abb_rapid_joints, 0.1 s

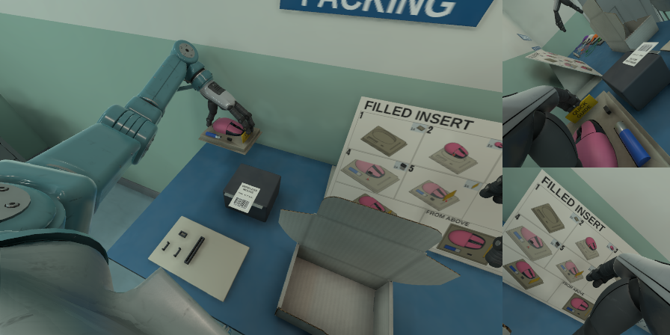R joints 107 41 -77 127 -113 97 -98, 469 -133 242, 0 0 -100, 100 0 0, 96, tips 15 -12 123, 21 106 124, 4 106 125. L joints 65 44 -14 49 87 -107 -86, 545 413 114, 3 -18 -98, -17 97 -19, 96, tips 16 28 114, 22 -116 118, 5 -115 121. Torso joints 248. Base. Head 36 47. Camera 157 47 502, 55 41 -73, 59 -81 0
T_ROB_R: MoveAbsJ [106.9,41.5,-77.5,127.3,-112.8,96.8,-98.1], vmax, fine, tool0;
T_ROB_R: g_MoveTo 96.0;
T_ROB_R: Set_thumb [15.0,-12.0,123.1];
T_ROB_R: Set_index [21.2,105.7,124.2];
T_ROB_R: Set_middle [4.0,106.3,125.3];
T_ROB_L: MoveAbsJ [65.0,43.7,-14.1,48.7,86.7,-106.7,-85.6], vmax, fine, tool0;
T_ROB_L: g_MoveTo 96.0;
T_ROB_L: Set_thumb [16.2,28.3,114.3];
T_ROB_L: Set_index [22.5,-116.2,117.5];
T_ROB_L: Set_middle [5.2,-115.3,121.3];
Set_torso [248.1];
Set_base [0.0,0.0,0.0];
Set_head [36.3,46.6];

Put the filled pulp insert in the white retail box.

T_ROB_R: MoveAbsJ [107.0,41.5,-77.4,127.3,-112.7,96.8,-98.1], vmax, fine, tool0;
T_ROB_R: Set_index [21.2,105.6,124.3];
T_ROB_L: MoveAbsJ [60.4,52.4,-16.8,57.7,97.5,-106.3,-81.8], vmax, fine, tool0;
T_ROB_L: Set_thumb [12.9,12.4,120.2];
T_ROB_L: Set_index [21.5,-85.3,124.5];
T_ROB_L: Set_middle [5.1,-91.3,124.3];
